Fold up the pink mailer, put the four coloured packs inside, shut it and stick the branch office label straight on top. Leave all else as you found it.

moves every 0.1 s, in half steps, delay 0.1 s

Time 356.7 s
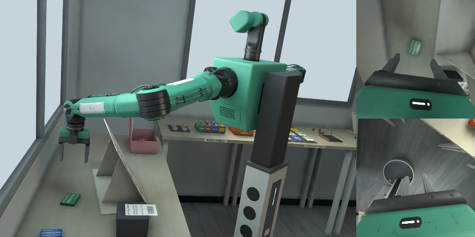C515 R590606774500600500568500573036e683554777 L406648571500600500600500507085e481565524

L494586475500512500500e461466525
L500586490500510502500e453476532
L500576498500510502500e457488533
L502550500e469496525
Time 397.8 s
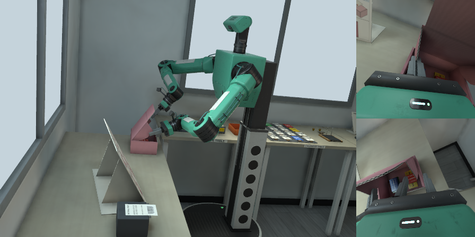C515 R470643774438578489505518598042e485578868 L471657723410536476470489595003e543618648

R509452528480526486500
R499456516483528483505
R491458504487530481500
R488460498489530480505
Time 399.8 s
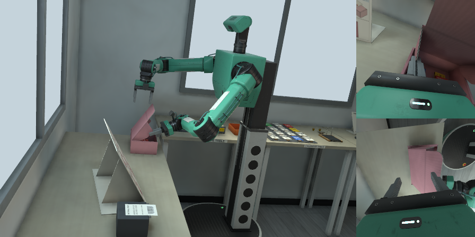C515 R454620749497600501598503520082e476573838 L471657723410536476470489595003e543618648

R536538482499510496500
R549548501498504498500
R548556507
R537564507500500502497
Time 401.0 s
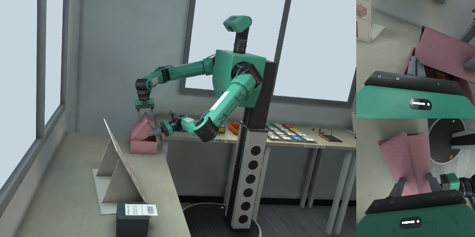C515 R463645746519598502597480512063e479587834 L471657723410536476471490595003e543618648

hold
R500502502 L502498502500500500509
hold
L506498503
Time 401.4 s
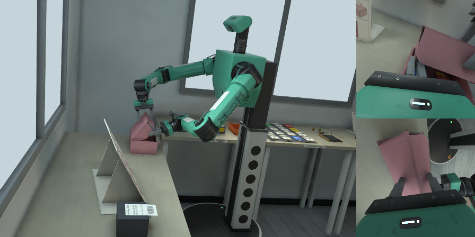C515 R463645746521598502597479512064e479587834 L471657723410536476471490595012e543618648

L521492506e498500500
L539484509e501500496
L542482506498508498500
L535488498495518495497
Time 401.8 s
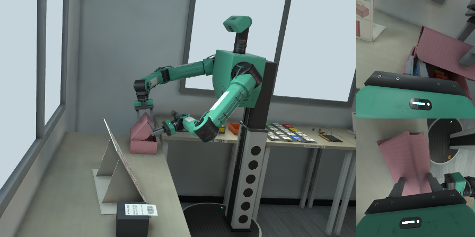C515 R463645746521598502597479512064e479587834 L475656724410536476471489595012e543618647

R500500502 L517496487493526493500
L498502477494532491500
L491506474494534491500e518436436
L492508474494534491492e517434440
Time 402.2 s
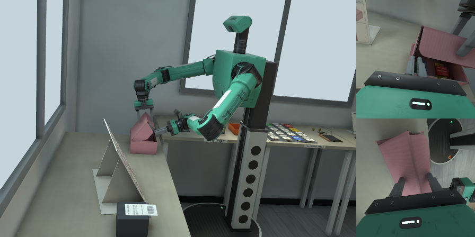C515 R463645746520598502597479512064e479587834 L479655721409541491488495599008e547612638

L492508476494534489500
L488510475494534489500
L473516483495528493500
L461526493497520495500
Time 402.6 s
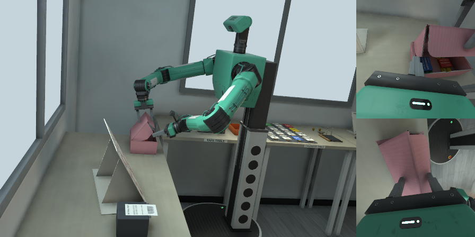C515 R463645746520598502597479512064e479587834 L477657716413547512513499599000e551598626

L459530503499510496500e475494512
L468530508
L482528507
L496524501
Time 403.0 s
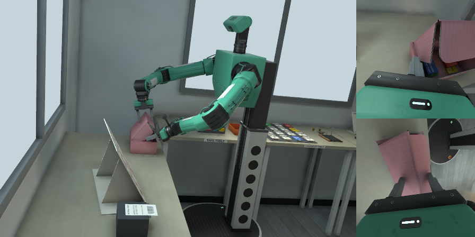C515 R463645746521598503597479512064e479587834 L469664715416550519522500598000e548597627

L502514500
hold
hold
R499510504497498514500
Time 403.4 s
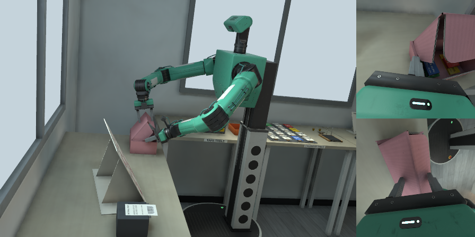C515 R463645746520598502597480512064e479587834 L468665715415549519522499598000e548598628

R503518507497498526500
R509522508496498532500
R513524508496500534500
R513528506496500536497
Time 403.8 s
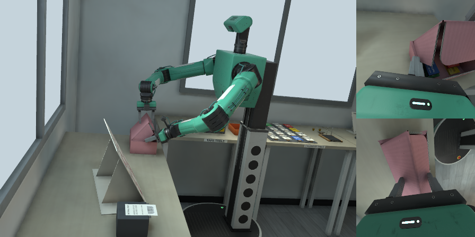C515 R464648746506600501599494513063e479588837 L468665715415549520522499598000e548599628

R513528506496500534509
R511528506496500532500
R511526504497500530500
R509522504497500526500
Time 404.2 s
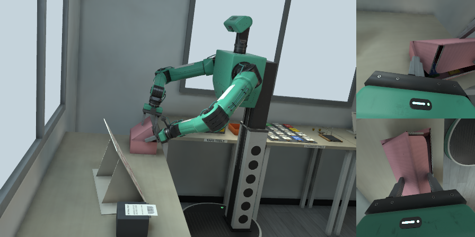C515 R467653747481598497597520513063e481590841 L468665715415549520522499598000e548599628

R506518503499500518500
R504516503497498516500
R504514503497498514500
R503516505499500514500e500504498
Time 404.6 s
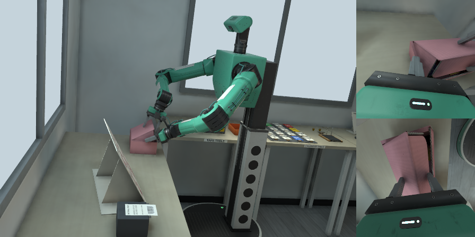C515 R469657747465594495593535512063e482592842 L468665715415549520522499598000e548599628

R502514502499500514500
R502510502498500510500
R500504502
hold
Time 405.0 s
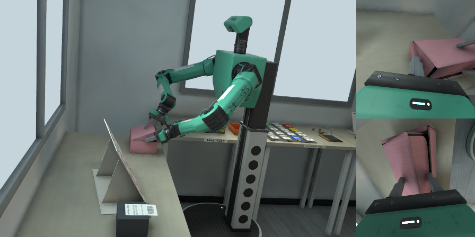C515 R470660747457590494589544512064e482593841 L468665715415549520522499598000e548599628

hold
R513504504502500488510
R527506507504500476518
R531510508506500469500
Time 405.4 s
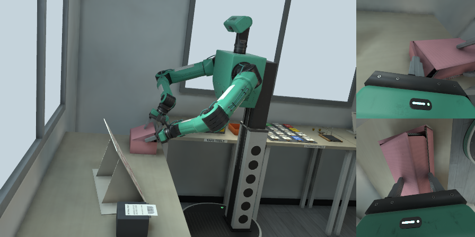C515 R472661748464593495592536512083e482594842 L468665715415549520522499598000e548599628

R526510505504500464506
R522512504505500462500
R518514503505500462500 L502508500
R514520503504500468500 L504490499
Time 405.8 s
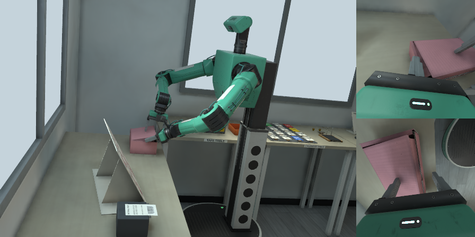C515 R476663748486599498598514513089e482594841 L468665715415549520522499598000e548599628

R509524504502500478500 L512468492e500474488
R506518503 L535450476496500499500e522462469
R506502503501500496500 L553444463493502503500e542456457
R506478503 L546448470491504504500e537462464
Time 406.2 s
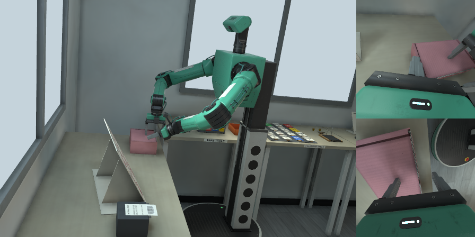C515 R478666748500600500599500513089e483596841 L474657710415550519523502597000e554592622

R502456500 L522452482486506508500e520470477
R498442502 L509458475482508511500e520470479
R497442504500498500497 L508462459477510512510e534462470
R499450506500490500500 L515470431475512514507e557458464
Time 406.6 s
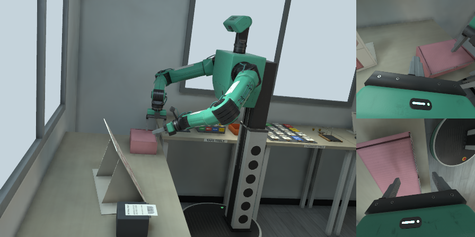C515 R478657749500600500599500513089e482593841 L477648705413547518527513595000e558586618

R500458510500480500500 L520478410473514515505e579454459
R499464516500470500500 L523486398473514515500e588456463
R496470520500466500500 L522490400475512516504e587462471
R494472521500464500500 L522492400475510516500e588464475
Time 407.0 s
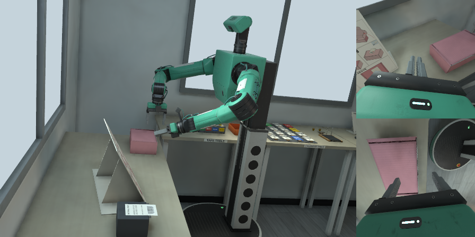C515 R477648751500600500595500530087e480587843 L481644685410540518533535588010e574577610

R494472521500464500485 L520492400475512514503e582464482
R496474522500464500500 L521490398475512514500
R496476520500464500495 L521490398475512514503
R496476520500462500500 L522492400475512514500
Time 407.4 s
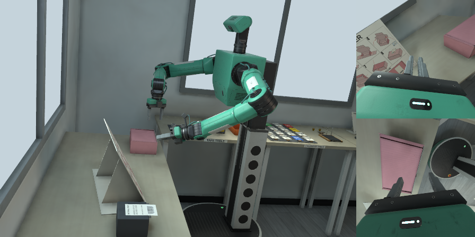C515 R476643755500600500584500555065e479582847 L486643663408534519536554576016e592569606

R494476519500464500494 L522490402475510516500
R494476519500464500500 L522490402475510516500
R496476522500464500495 L522490402475512514505
R496476522500464500500 L522492400473512513500
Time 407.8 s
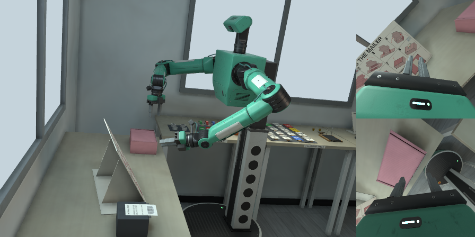C515 R474638759500600500565500576054e479578851 L490641641406528521535571562021e605563605

R496476520500464500495 L522490402475512516503
R496476520500464500500 L522488402475512516500
R494474521500464500494 L524490403475512514503
R496474520500464500500 L523490405475512514500
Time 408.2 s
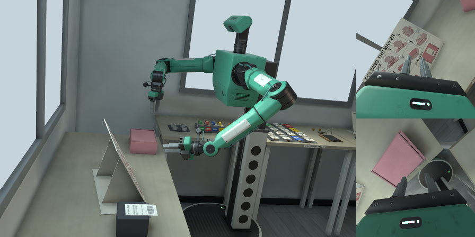C515 R473632763500600500539500592043e479572856 L496640616406522526531585542027e611560606

R496476520500464498495 L522490402475512514503
R496476522500464500500 L521492404475512514500
R496476522500464500495 L521492404473512515503
R496476520500464500500 L521490404475510516500
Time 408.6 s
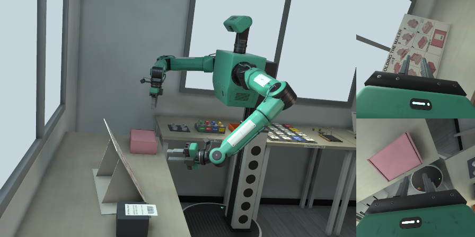C515 R472627767500600500512500599033e480569860 L500638594407517531525595521033e609561606

R496476520500464500495 L521490406477510514500
R496476520500464500500 L518492424480508511500
R496478520500466500500 L514494446484506507500e470514499
R497486514500480500500 L509494473491504504500e478506500
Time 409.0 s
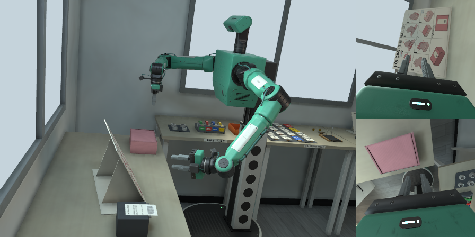C515 R471623770500600500488500599028e481566863 L504637578407515535518598507033e605564605

R501494506500492500500
R502498502 L502498502
hold
R502498502
hold
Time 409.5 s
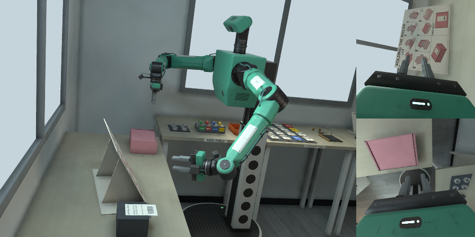C515 R470622771500600500482500598028e481565864 L504637576408514536517598504033e603565605

L501498504
R501498504
hold
R502498502
hold
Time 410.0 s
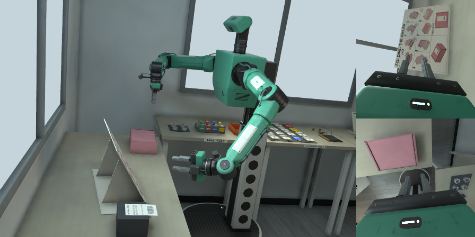C515 R470621771500600500482500598028e481565864 L504637576408514535517598504033e603565605

hold
R502498502 B500503500
B499512498
B498524496
B497536493
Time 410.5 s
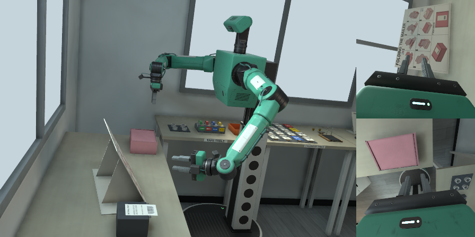C515 R471622770500600500482500598028e482565862 L504637574408515536517598504033e603565603

B497546492
B496554491
B495559490
B495560489
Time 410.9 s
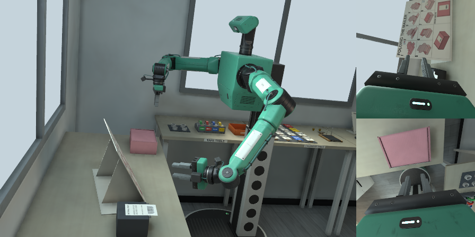C515 R476621752500600500485500599028e489565847 L505637555409515538517598504033e604565585

B496558490
B496554490
B497547492
B497538493
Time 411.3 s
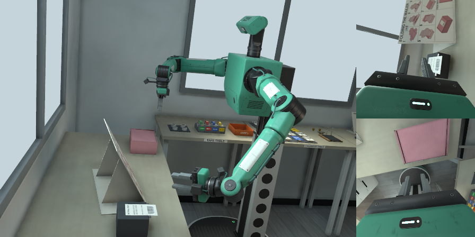C515 R482621731500600501488499599028e498565826 L504638534410514541517598504033e604565561

L501494506 B498527495
B499514497
hold
hold
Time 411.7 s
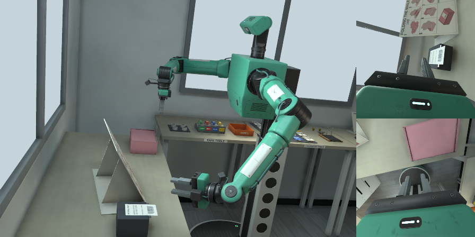C515 R484621723500600500489499599028e502565816 L504637526410514542517598503033e604565549

hold
hold
hold
hold
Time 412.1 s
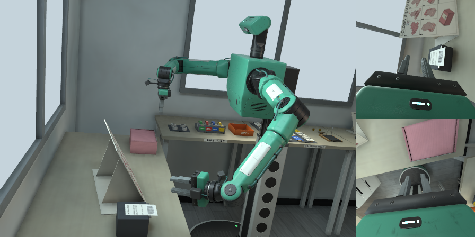C515 R484621724500600500489500599028e502565816 L503637527410514542517598503033e604565549

hold
hold
L504518503
L504548499
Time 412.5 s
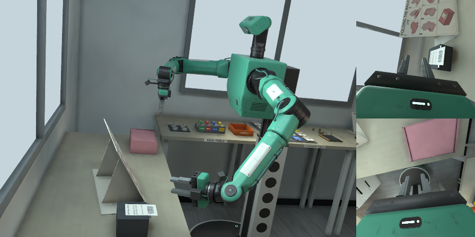C515 R484621724500600500489500599028e502565816 L504637527410514542517598503033e604565549

L505574497
L502590498
L493590505
L484574511
